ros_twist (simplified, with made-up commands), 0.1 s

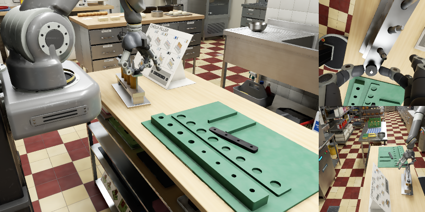R 464 359 998, 3 1 -100, 97 26 3, 32, tips 0 -29 157, 30 103 172, 0 26 160, -30 102 173. Base. Camera -19 -650 1375, 46 78 -44, 86 -51 0

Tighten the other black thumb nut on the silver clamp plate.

twist: {linear: {x: 0.000, y: 0.000, z: 0.000}, angular: {x: 0.00, y: 0.00, z: 0.00}}
gripper: {position: 0.032}
thumb: {thumb_x: 0.000, thumb_y: 0.000, thumb_z: 0.000}
index: {index_x: 0.000, index_y: 0.038, index_z: -0.027}
middle: {middle_x: 0.000, middle_y: 0.000, middle_z: 0.000}
ring: {ring_x: 0.000, ring_y: 0.044, ring_z: -0.033}
cmd_vel: {linear: {x: 0.000, y: 0.000}, angular: {z: 0.00}}
